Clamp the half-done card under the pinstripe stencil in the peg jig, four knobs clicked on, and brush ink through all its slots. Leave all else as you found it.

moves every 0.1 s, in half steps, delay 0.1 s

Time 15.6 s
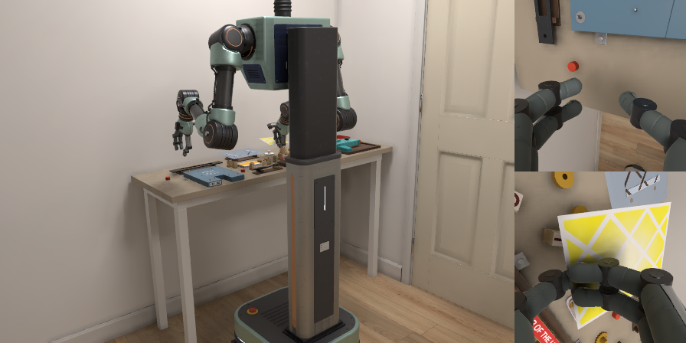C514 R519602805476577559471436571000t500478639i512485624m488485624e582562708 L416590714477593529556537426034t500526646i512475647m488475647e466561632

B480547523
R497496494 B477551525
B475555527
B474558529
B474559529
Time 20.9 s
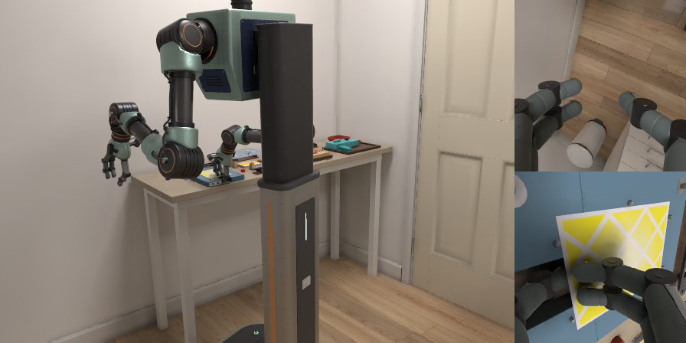C514 R452621729466581548453441566002t500468640i512487625m488487625e534564653 L379590612471593523572537442034t500526646i512475647m488475647e447561544

Ri500499499
Rt500498499m500499499
hold
Rt500498500m500498499
Rt500498500m500499500
Lt500501500i500509500m500509500
Rt500498499m500501500 Li500524493m500524493
Rt500498499 Li500527489m500527489
Rt500498499 Li500526487m500526487
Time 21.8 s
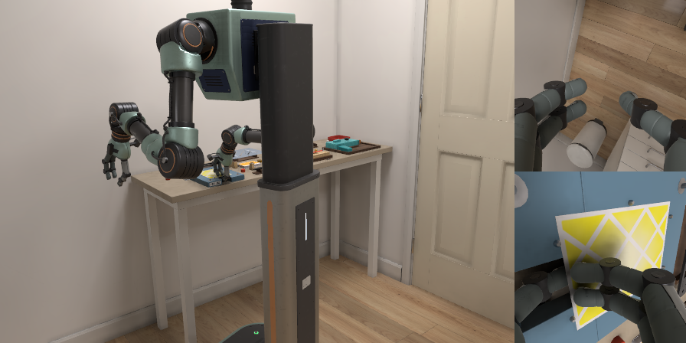C514 R452621729466581548453441566003t500466638i512486624m488485624e534564652 L379590612471593523572537442026t500527646i512484646m488484646e447561544

Li500523484m500523484
Rt500498499 Li500517485m500517485
Li500511487m500511487
Li500505489m500505489
Rt500498499 Li500503490m500503490
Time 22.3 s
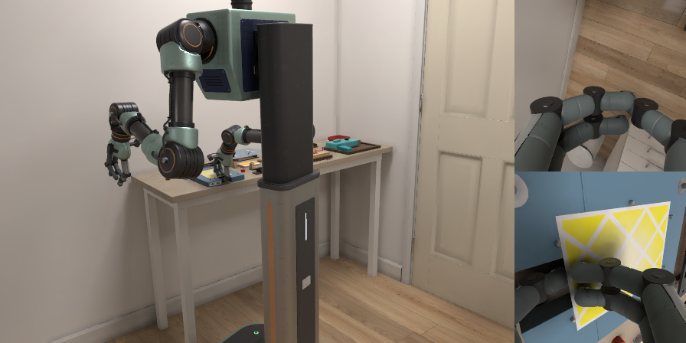C514 R452621729466581548453441566005t500464636i512486624m488486624e534564652 L379590612471593523572537442000t500527646i512518623m488518623e447561544

Lt500499499i500502491m500502491
Lt500496498i500501491m500501491
Rt500498499 Lt500496497i500500492m500500492
Lt500496497i500500495m500500495
Lt500497498
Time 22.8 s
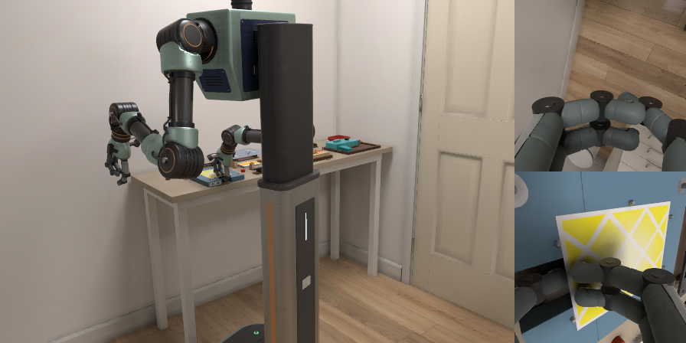C514 R452621729466581548453441566006t500463635i512486624m488486624e534564652 L379590612471593523572537442000t500524644i512521608m488521608e447561544

Rt500498499
L503498500t500498499
Lt500498498
hold
Rt500498499
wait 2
R507498490 L500500508500506500500
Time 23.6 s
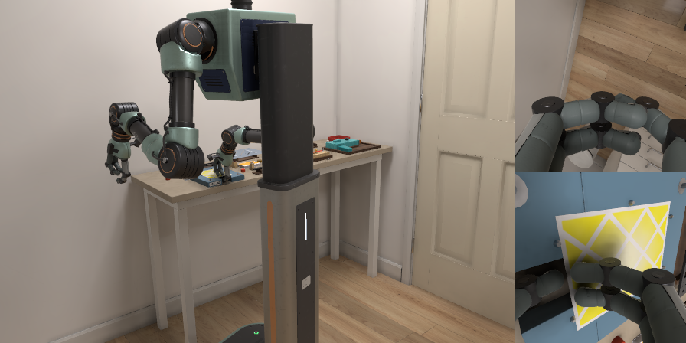C514 R452621729466581548453441566009t500460633i512486624m488486624e534564652 L379590612471593523572537442000t500519640i512521606m488521606e448561544

R514494483t500498499 L496504518500514500500
R515486482 L492506528501520499500
R511474486 L487508535501528499500
R507454490 L486512542501534499500
R504442493 L486512545501534499500
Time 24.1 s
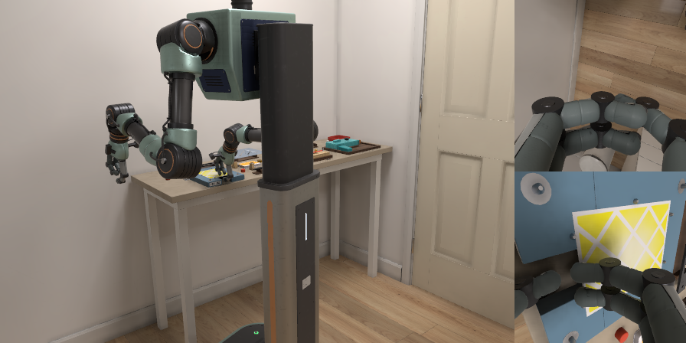C514 R455618726466581548453441566011t500457632i512486624m488486624e537563649 L378591619476593528563537432000t500519640i512521606m488521606e445563549

R504438496 L485512547503536500500
R504440496 L485512547503536500500
R504452496 L486512545503536500500
R504468496 L486510545504536499500
R503484497 L487510544506536500500
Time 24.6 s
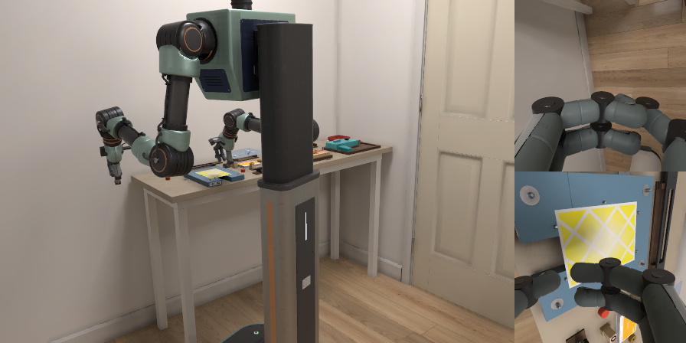C514 R456602725466581548453441566012t500457632i512486624m488486624e537562647 L373595632488593536537538415000t500519640i512521606m488521606e437564560

L488510547506536500500
L487510544504534501500
L487510544504536501500
L487510544507536501500
L489510542507534501500
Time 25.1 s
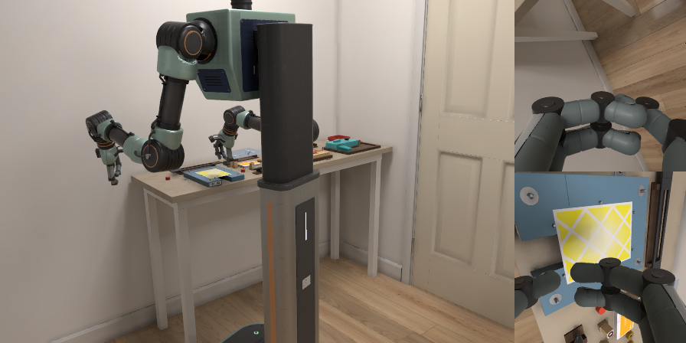C514 R456601725466581548453441566012t500457632i512486624m488486624e537562647 L369599645501591542506542409000t500519640i512521606m488521606e429562571

L489508542507534501500
L490508541507534501500
L492506537508532503500
L493504533508528503500
L496504524504520501500
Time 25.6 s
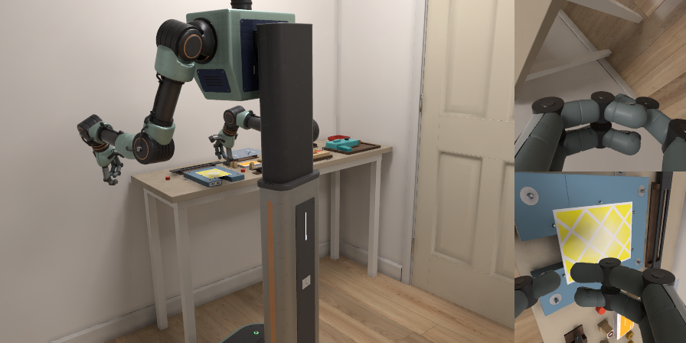C514 R456601725466581548453441566012t500457632i512486624m488486624e537562647 L366602657515588546476548416000t500519640i512521606m488521606e420558582

L497502514503512500500
L500498506503506500500
L501498501501502501500
L501498499
hold
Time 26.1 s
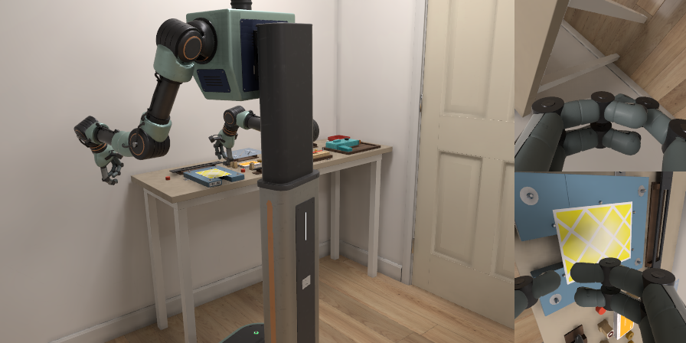C514 R456601725466581548453441566012t500457632i512486624m488486624e537562647 L365603661520587546466550420000t500519640i512521606m488521606e417556586

hold
B502496496
B507488490
B512478482
B516470475
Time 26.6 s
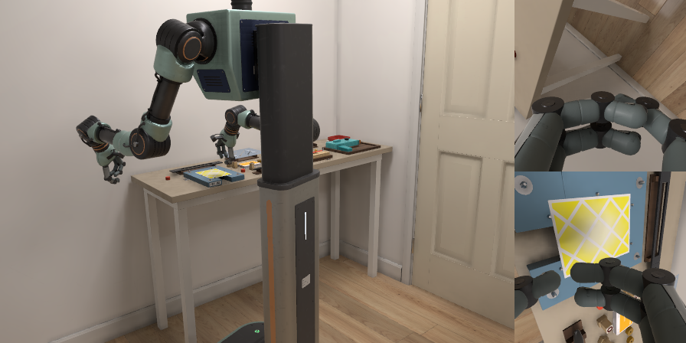C514 R459600728467581549454441567012t500457632i512486624m488486624e538562649 L367602666520586546465551421000t500519640i512521606m488521606e417556589

B520463469
B523456463
B526450458
B527447455
B529443452
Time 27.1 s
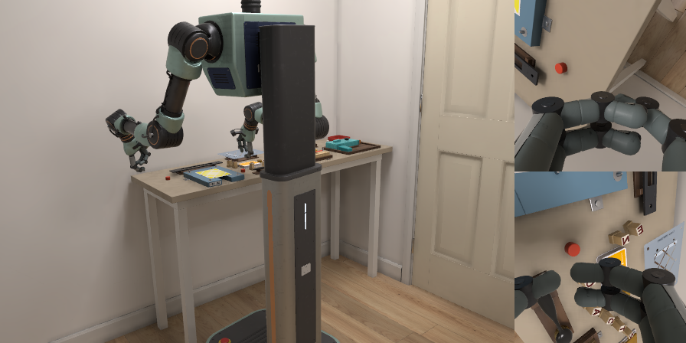C514 R482601759474581552464441572012t500457632i512486624m488486624e549562667 L383603710526587543454550426000t500519640i512521606m488521606e422556623

B530439449
B530441450
B530441450
B529442451
B527445454
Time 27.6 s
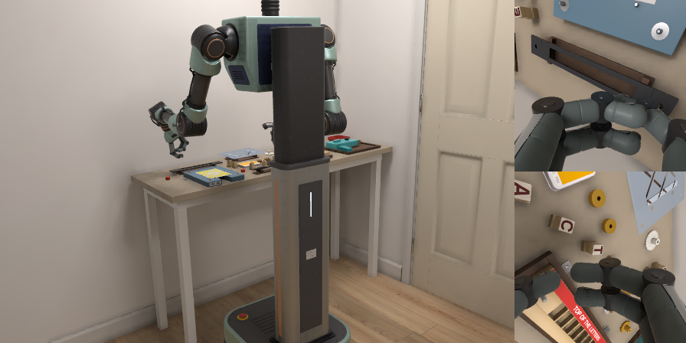C514 R522601795484581556479441578012t500457632i512486624m488486624e570562692 L415603767534587537441550437000t500519640i512521606m488521606e436556673

B525451459
B523457463
B520462467
B515471475
B511478482
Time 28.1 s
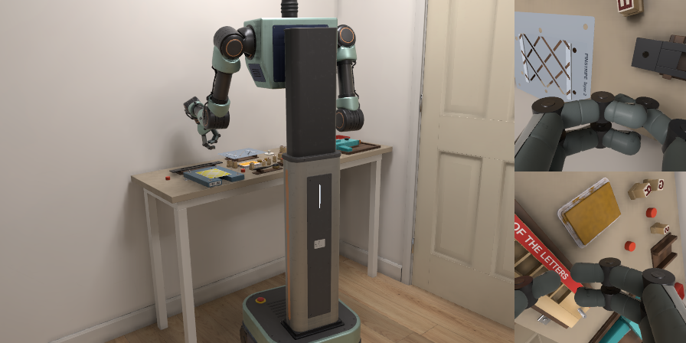C514 R557601818492581558490441581012t500457632i512486624m488486624e590562709 L447603805539587531432550446000t500519640i512521606m488521606e455556711

B508486488
B503495495
hold
hold
hold
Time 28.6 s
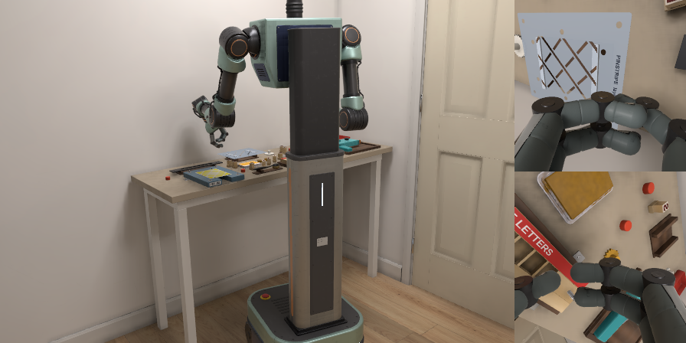C514 R564601821494581558493441581012t500457632i512486624m488486624e595562712 L453603811540587530431550448000t500519640i512521606m488521606e461556720

hold
hold
hold
hold
hold
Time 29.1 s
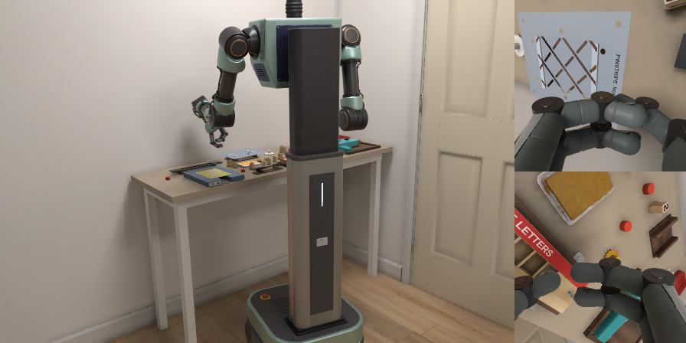C514 R564601821494581558493441581012t500457632i512486624m488486624e595562712 L454603811540587530431550448000t500519640i512521606m488521606e460556720

hold
L501514501501500499500t500500499
L503534503504500496500
L503550503504500493500t500499498
L501560504504500493500
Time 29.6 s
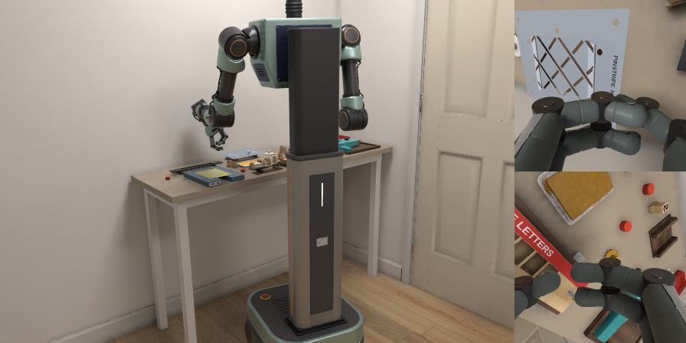C514 R564601821494581558493441581012t500457632i512486624m488486624e595562712 L454608812542585532432553449000t500519639i512521606m488521606e460556720

L501554504504500496500t500498498
L504544501t500499499
L507530504501500499500
L511518506
L514508508503500497500
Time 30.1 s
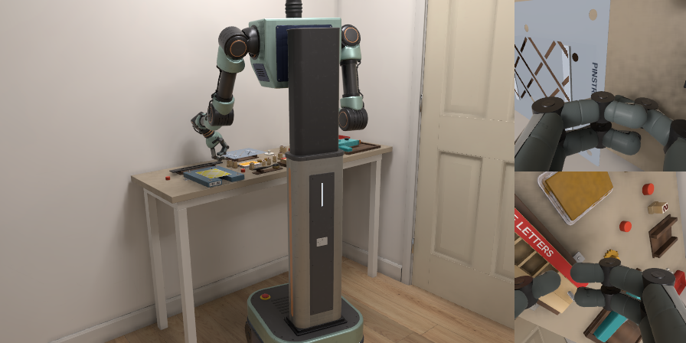C514 R564601821494581558493441581012t500457632i512486624m488486624e595562712 L455620813545583533434556450000t500517637i512521606m488521606e459555722

L518500510
L517496511503498497500
L517498511503498497500
L518498510503500497500
L516496510
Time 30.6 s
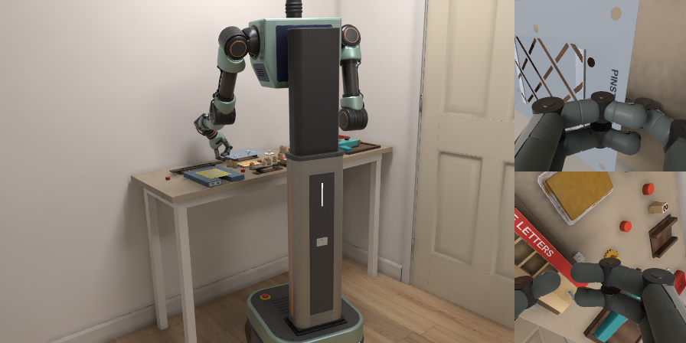C514 R564601821494581558493441581012t500457632i512486624m488486624e595562712 L459621817547581535436559451000t500517637i512521606m488521606e461554724

L509496506501500499500
L503498500
hold
hold
Li500497506m500497506
Li500496507m500496507
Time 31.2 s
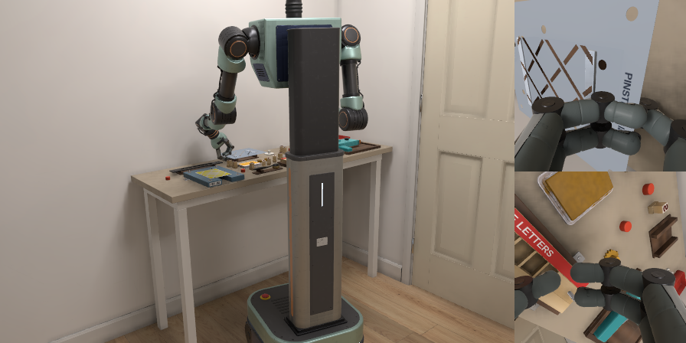C514 R564601821494581558493441581012t500457632i512486624m488486624e595562712 L461621818548580536436560452000t500517637i512521606m488521606e462554725

Li500496506m500496506
Li500498505m500498505
Li500499504m500499504
Li500499504m500499504
L501498499i500499504m500499504
